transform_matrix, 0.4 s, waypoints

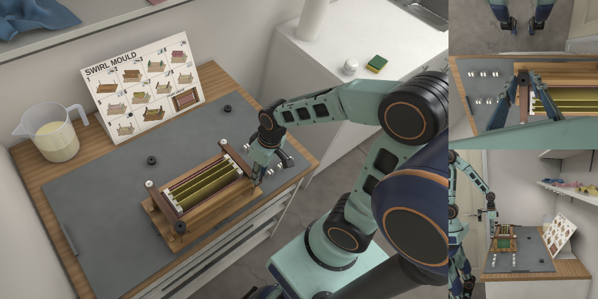R 321 10 169, -1 -1 -100, -26 97 0, 32. Base. Camera 0 470 1052, 42 -39 -82, -60 -80 8
matrix: -0.965 -0.262 -0.008 0.321 -0.262 0.965 -0.006 0.010 0.009 -0.004 -1.000 0.169; gripper: 0.032
base: 0.000 0.000 0.000

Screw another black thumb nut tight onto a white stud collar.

matrix: -0.910 -0.416 0.001 0.322 -0.416 0.910 0.002 0.010 -0.002 0.002 -1.000 0.170; gripper: 0.048
